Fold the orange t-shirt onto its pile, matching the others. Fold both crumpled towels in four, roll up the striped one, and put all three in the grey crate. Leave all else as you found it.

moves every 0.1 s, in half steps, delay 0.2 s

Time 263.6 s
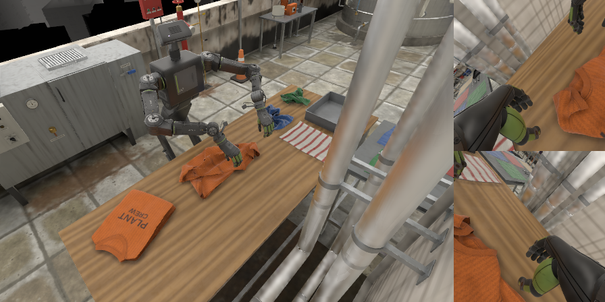C543 R503743497500600500590500457045t515517624i521577625m504577626r487577621l473579609e404686507 L549743554500600500452500588045t514483624i521423625m504423625r488422621l473421609e537691652

R514508528500466500500 L475508497500492500500i500498500l500498500
R513512527500466500500t500499500m500501500r500501500 L477512498500492500500t500502500i500497500m500498500r500498500l500498500
R512516524500466500500 L477516498500492500500i500498500m500498500
R511518523500466500500t500499500i500501500l500501500 L478518499500492500500t500502500i500498500m500498500r500497500l500498500
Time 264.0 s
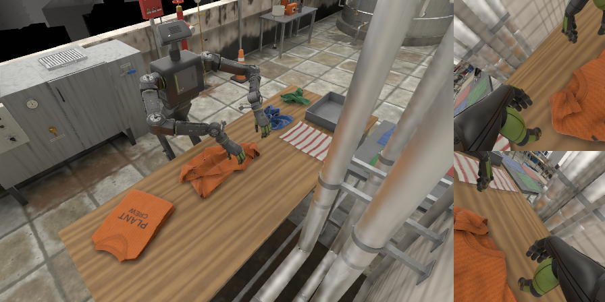C543 R506745502500600500598500479046t515516624i521578625m504578626r487578621l472580609e407687508 L544745554500600500447500585050t515486625i521421625m504421625r487420621l473418609e536692651

R509520521500466497500 L481520499500492500500m500498500r500498500
R507522517500468497500t500499500r500501500 L483524500500492500500t500503500i500498500m500498500r500498500l500498500
R505526514500466500500 L483526500500492500500t500502500
R505526511500466500500t500499500i500501500m500501500l500501500 L486526499500492500500t500502500i500498500m500498500r500498500l500498500
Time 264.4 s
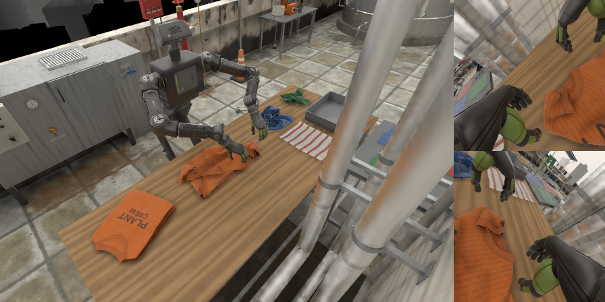C543 R509749506500600500600500501048t515516624i521578625m504578626r487579621l472581609e409690509 L541749553500600500443500582054t515488625i521419625m504419625r487418621l473416609e536695650

R501530508500466500500 L488528499500492500500
R501532506499468502500 L490530500500494500500t500501500
R499538504499480502500 L492538501500496500500
R498542503498492499500 L493544503e493516490
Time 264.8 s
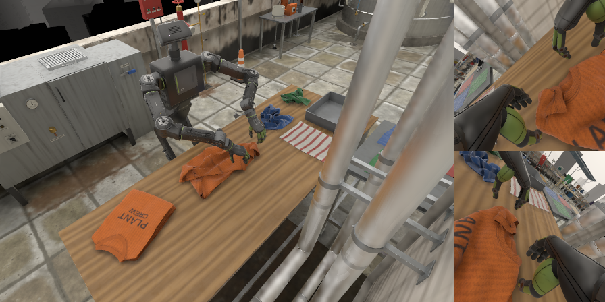C543 R510757509500600500596500529049t515515624i521579625m504579626r487579621l472582609e416697514 L538756553500600500438500578058t515490625i521416625m504416625r487416621l472413609e534700648

R496540502 L494540501
R496532502500498500500 L496530499
R496516499 L497516500
hold
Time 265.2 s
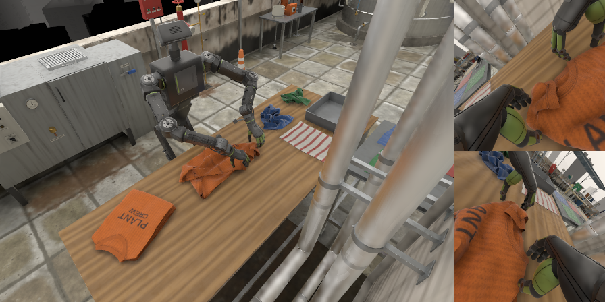C543 R510765509500600500593500535050t515515624i521579625m504579626r487579621l472582609e417701516 L537765553500600500437500577059t515490625i521416625m504416625r487416621l472413609e533702647

hold
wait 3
L499498502
R496496502
hold
